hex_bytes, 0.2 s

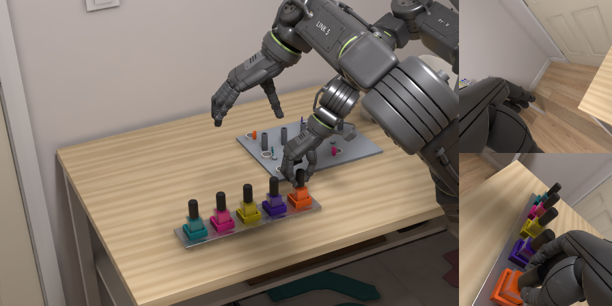R 120 922 1445, 2 100 0, -97 2 -25, 13, tips 12 27 104, 20 53 106, 5 51 104, -9 34 48, -18 34 43. L 8 581 1113, 0 100 0, 100 0 2, 81, tips 13 10 103, 18 -89 104, 3 -90 105, -11 -90 102, -24 -88 86. Base. Camera 993, -2 51 86, 100 4 0

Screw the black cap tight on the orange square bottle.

7FB7FB7FD80280BD0DFFF7F77EC80680580C806800800800800800800800800800800800800800800800000800800800800800800800800800800800800800800800800800800
